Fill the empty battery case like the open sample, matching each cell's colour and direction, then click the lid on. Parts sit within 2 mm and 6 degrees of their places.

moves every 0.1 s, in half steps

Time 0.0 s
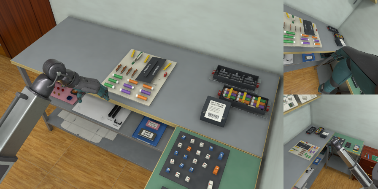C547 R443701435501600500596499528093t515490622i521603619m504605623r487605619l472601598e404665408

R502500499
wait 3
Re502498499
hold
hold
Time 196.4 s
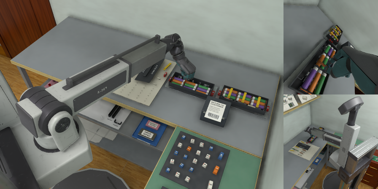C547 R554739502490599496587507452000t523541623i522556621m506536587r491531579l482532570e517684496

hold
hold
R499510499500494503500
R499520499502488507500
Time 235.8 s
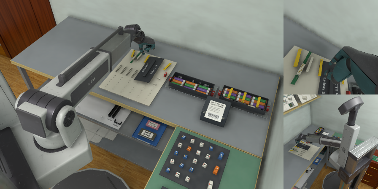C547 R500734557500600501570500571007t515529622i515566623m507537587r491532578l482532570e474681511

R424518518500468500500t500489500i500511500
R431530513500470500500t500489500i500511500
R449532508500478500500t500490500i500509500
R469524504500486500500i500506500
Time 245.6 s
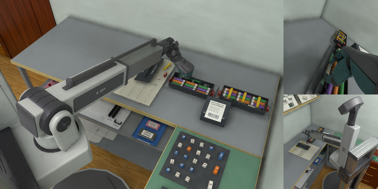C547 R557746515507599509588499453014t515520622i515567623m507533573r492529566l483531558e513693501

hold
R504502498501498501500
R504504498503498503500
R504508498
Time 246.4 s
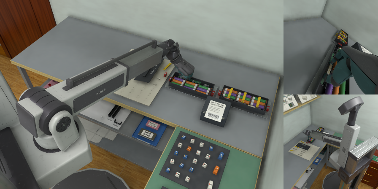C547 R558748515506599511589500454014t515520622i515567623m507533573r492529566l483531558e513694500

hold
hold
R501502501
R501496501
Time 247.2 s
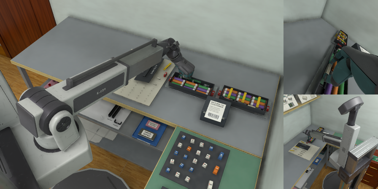C547 R558746515506599511589500454014t515520622i515567623m507533573r492529566l483531558e513692500

hold
R501500501503500500500
hold
R501502499504500498500
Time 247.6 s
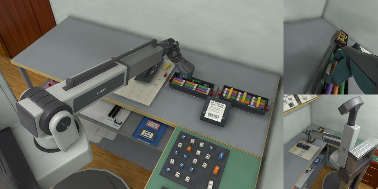C547 R558746515506599512589500454014t515520622i515567623m507533573r492529566l483531558e513692500

R501504499504500498500
R500504500504500498500
R501504501504500498500
R501506501
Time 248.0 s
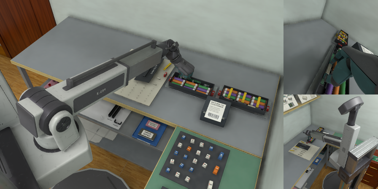C547 R558747515507599515589500455014t515520622i515567623m507533573r492529566l483531558e512693498

R503508500
R503510500
R503510500
hold
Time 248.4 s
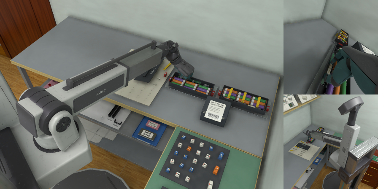C547 R558748515507599515589500455014t515520622i515567623m507533573r492529566l483531558e512694498

hold
R503500503
R503496503
R501492501
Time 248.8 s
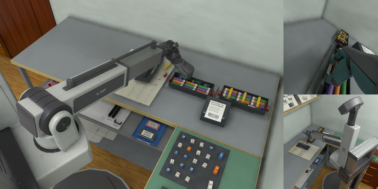C547 R558748515507599515589500455014t515520622i515567623m507533573r492529566l483531558e512694498

R503488500
R503490500
hold
hold
hold
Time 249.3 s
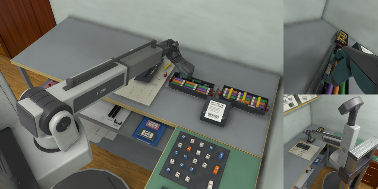C547 R558746515507599515589500455014t515520622i515567623m507533573r492529566l483530558e512692498

R501500499501500499500
R501502499503500500500
R503504500504500498500
R503506500504500498500
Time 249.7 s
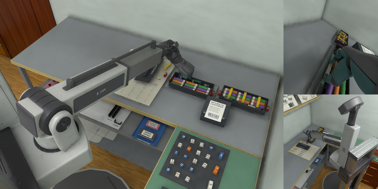C547 R558746515508598517589500455014t515520622i515567623m507533573r492529566l483531558e512693497

R500508500
R501510501
R503510500
R503510500
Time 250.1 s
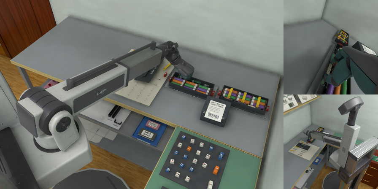C547 R558748515508598518589501455014t515520622i515567623m507533573r492529566l483531558e512694497

hold
hold
R504500501
R504494501
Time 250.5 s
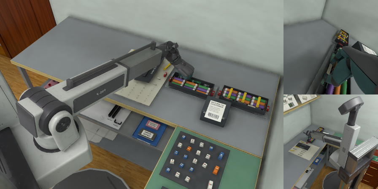C547 R558748515508598518589501455014t515520622i515567623m507533573r492529566l483531558e512694497

R503490503
R501488501
hold
R503496500
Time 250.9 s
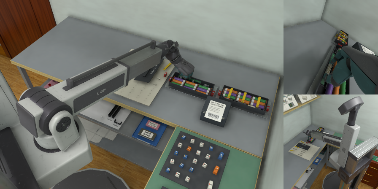C547 R558746515508598518589501455014t515520622i515567623m507533573r492529566l483531558e512693497

R503498500
hold
hold
R501500499
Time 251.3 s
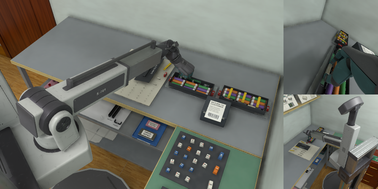C547 R558746515508598518589501455014t515520622i515567623m507533573r492529566l483531558e512693497

R500502497
hold
hold
hold
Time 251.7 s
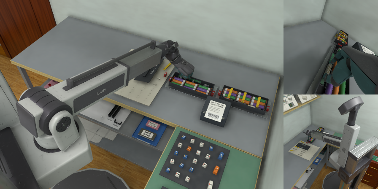C547 R558746515508598518589501455014t515520622i515567623m507533573r492529566l483531558e512693497

R501500501494500503500
R501500501488500508500
R503500503483500509500
R503500503485500508500
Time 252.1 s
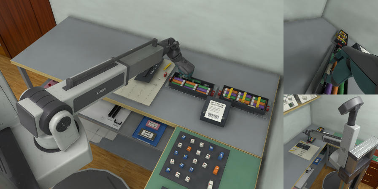C547 R558746515504600509589501455015t515520622i515567623m507533573r492529566l483531558e514692500

R501500501490500505500
hold
hold
R501504499
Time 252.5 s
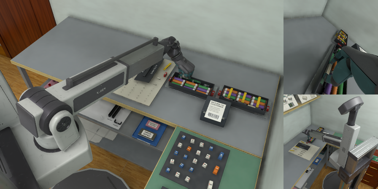C547 R557746515502600506589501455014t515520622i515567623m507533573r492529566l483531558e515692502

R503508497
R503512497
R501512499
Rt500510498i501494499
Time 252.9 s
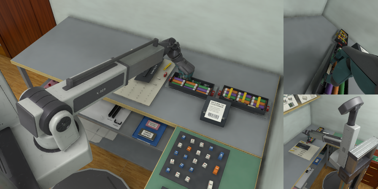C547 R558748515502600506589501455014t516520622i515567623m507533573r492529566l483531558e515693502

hold
hold
hold
R503502500497500500500
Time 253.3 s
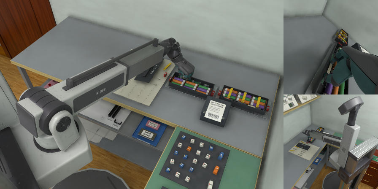C547 R557748515502600506589501455014t515521622i515568623m507533573r492529566l483531558e515693502

R503498500494500503500
R503498503489500506500
R503498503482500508500
R504500504481500509500
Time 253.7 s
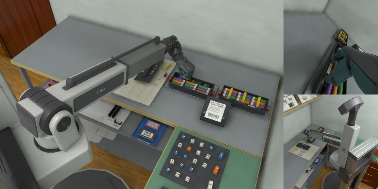C547 R558748515498600497589501454014t515522622i515568623m507533573r492529566l483531558e517693506

R503500503483500509500
R503502500490500505500
R503506500
R501508499
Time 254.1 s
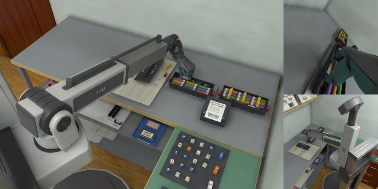C547 R558748515495599491589501454014t515521622i515568623m507533573r492529566l483531558e519694510

R501508499503500500500
hold
hold
hold
R501504501t500504499i500496499r500500499
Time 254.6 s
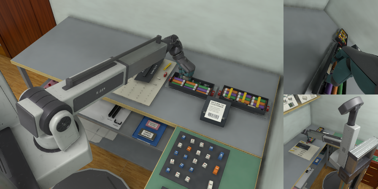C547 R558749515495600492589501454014t515521622i515568623m507533573r492529566l483531558e519694510

R499504501t501500500i501500500r500500499l499500500
Rt500499500i500501500r499500500l499500500
R499502501r499500500l501500500
R499502501t500499500i500501500r501500500l501500500
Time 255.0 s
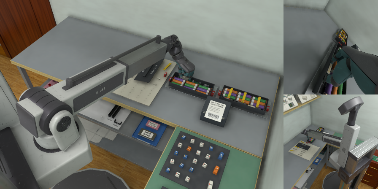C547 R557749516495600492589501454016t515520622i515570623m507533573r492529566l482530558e518694510

R499500501t500498500r501500500
R500490500504500498500t500495500i500504500m500500501l500500501
R500476500508500497500t500495500i500508500m500501503r499500504l500499504
R497462494513500495500i500508500m500500507r499499505l500501508
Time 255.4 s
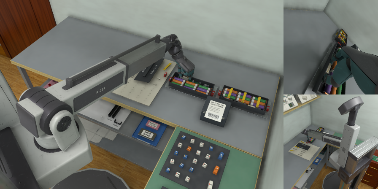C547 R557748516496600494589501454020t515517622i515573623m507533573r493529567l483530559e517692509

R492456490515500492500t500499500i500504500m499502510r499500506l500501506
R485462487515500492500l500501504
R484472488512500492500t500502500i500499500m500503506r500501503l500501502
R491484492m500501503l500501502
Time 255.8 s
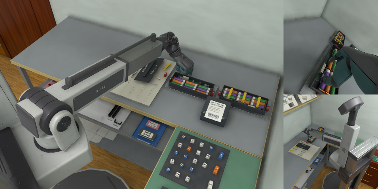C547 R554740514501600504589501454026t515516622i515579623m506534583r492529574l482531565e512685502

R498494496503500500500m500501503r500501502l500501502
Rm500501502r499501502l500501502
Rl500501502
R501500501500498500500i500498500r500501502l500501504
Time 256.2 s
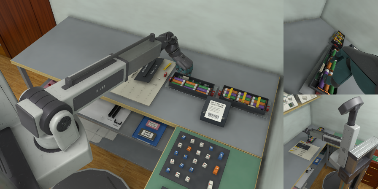C547 R554738514502600506589501454025t515517622i515579623m506536587r491530577l482532568e511685501

R501496501500492500500r500501501l500500503
R500494503500484500500t501505499i501493500m500499498r500500498l501500500
R499490507500472500500t500501500i500499500m499500500r500500499l500500501
R496488510497460500500t500503500i500496500
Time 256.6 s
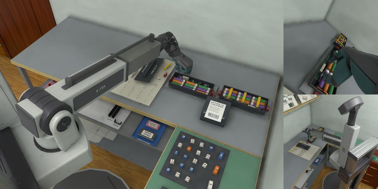C547 R553737515502600506592501462020t515519621i516574623m506536586r491531578l482532569e510684499

R491486513497448500500t500499501i500502500m500501501
R485488516499438501500
R477492517500434500500
R470496516499432499500i499501500
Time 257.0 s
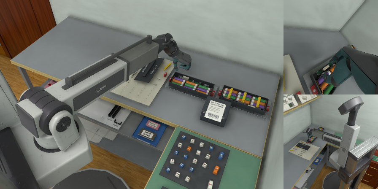C547 R550735518499600504600500507022t515519622i516576623m506537587r491531578l482532570e507681492

R461500513499432499500
R457506512500432500500
R451512507500432500500
R446518502500434500500
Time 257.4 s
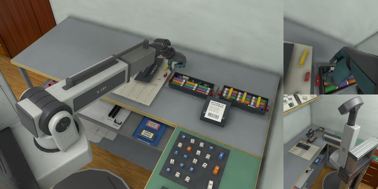C547 R541736521500600501585500553023t515519622i515576623m506537587r491531578l482532570e504682483

R449522500500442500500
R456524498500452500500
R466522496500464500500
R476516497501476501500
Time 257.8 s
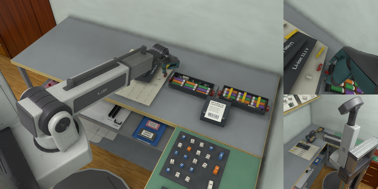C547 R531740521501600500561499579023t515519622i515576623m506537587r491531578l482532570e501686478

hold
R499504499
hold
R501500499500500500500
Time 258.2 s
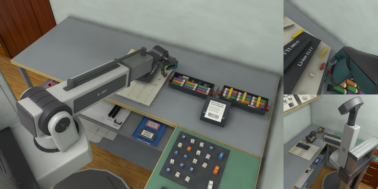C547 R530741521500600501557499582023t515519622i515576623m506537587r491531578l482532570e501687477

R501500499t500503500i500495500
R500508506t500506500i500492500
R499518513499500501500i500492500
R498526517t500505500i501492500
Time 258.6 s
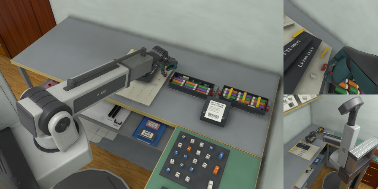C547 R529743522500600501557499582014t515523622i515569623m506537587r491531578l482532570e501688478

R498530517t500505499i501493499
R501528511t500505499i501494499
R502522504t500504500
Rt500499500i499506501
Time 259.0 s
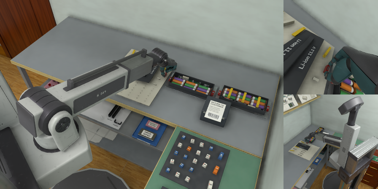C547 R529748524500600500557500582009t515526622i516564622m506537587r491531578l482532570e501692481

Rt500504499i500499500m500499499r500500499l501500500
Rt501507498i501494499m500498496r500499496l501499496
Rt501507498i501494499l502499496
Rt501508498i501494499m500498496r500499496l502499496
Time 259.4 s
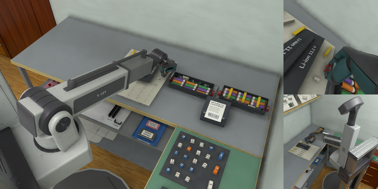C547 R529749524500600500557500582007t515528622i516565623m506535583r492530575l483531566e501693481

Rm500498496r500499496l501500496
Rm500498496r500499496l501499496
Ri500493499m500499496r500499496l501500497
Rm500499496r500499496l501500497
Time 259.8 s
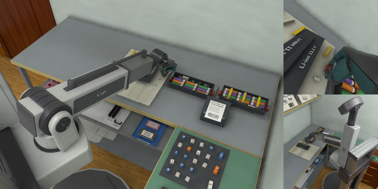C547 R529749524500600500557500582005t515529622i515566623m506533579r492529571l483530562e501693481

Ri501493499m500499496r500499496
hold
Rt500507498m500500497r500500497l500500499
hold
hold
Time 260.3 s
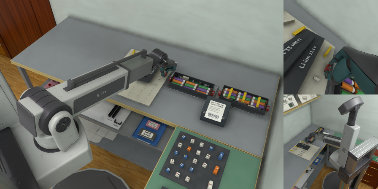C547 R529749524500600500557500582005t515528622i516565623m506532574r492529568l483531559e501693481

R500496500m500500498r500500497
R503490500
R503478500
R508468500499502501500
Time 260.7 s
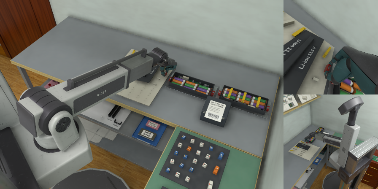C547 R529747524500600500557500582005t515528622i516565623m507533573r492529566l483531558e501691481

R530460497500516500500
R556456495500532500500
R580460489500546500500
R596466484499554499500
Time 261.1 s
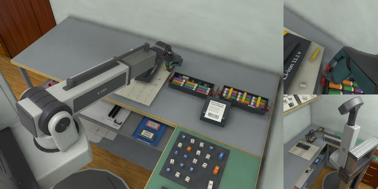C547 R539738523499600500572500569005t515528622i516565623m507533573r492529566l483530558e506684483

R602478477499560499500
R599486471499562499500
R593494466500564497500
R589500462500564497500
